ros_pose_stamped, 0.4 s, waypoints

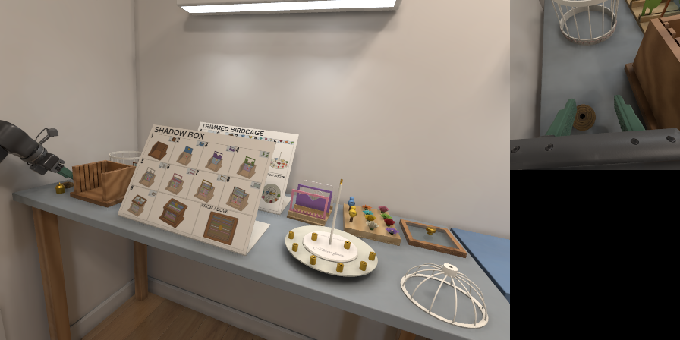R 770 368 847, 70 -15 -69, -20 -98 1, 54. Base. Camera 101 -506 1162, 93 26 -25, 29 -95 9
pose: {position: {x: 0.7697, y: 0.3683, z: 0.8473}, orientation: {x: 0.916, y: -0.090, z: 0.388, w: 0.041}}
gripper: {position: 0.0544}
base: {forward: 0.0000, left: 0.0000, turn_left: 0.000}

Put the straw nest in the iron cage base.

pose: {position: {x: 0.7571, y: 0.3914, z: 0.8469}, orientation: {x: 0.920, y: 0.033, z: 0.391, w: -0.013}}
